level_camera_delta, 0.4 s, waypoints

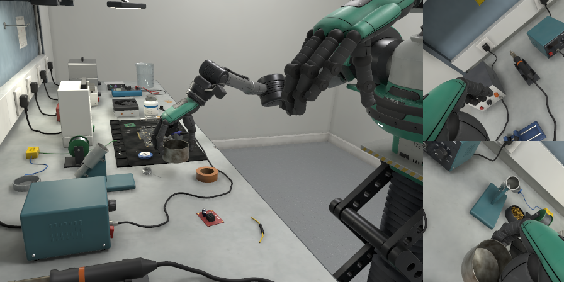R -83 341 882, 0 100 1, -95 0 -32, 62, tips 16 8 124, 24 85 125, 6 85 125, -10 42 56, -22 41 51. L 153 96 436, 0 100 0, 95 0 30, 96, tips 15 12 123, 21 -106 124, 4 -106 125, -13 -107 122, -28 -104 102. Camera 1268, 1 34 94, 100 -4 0

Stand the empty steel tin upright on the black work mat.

R477500595500524500485t501519499i499490500m500491499r499500501l501499501 L500500500
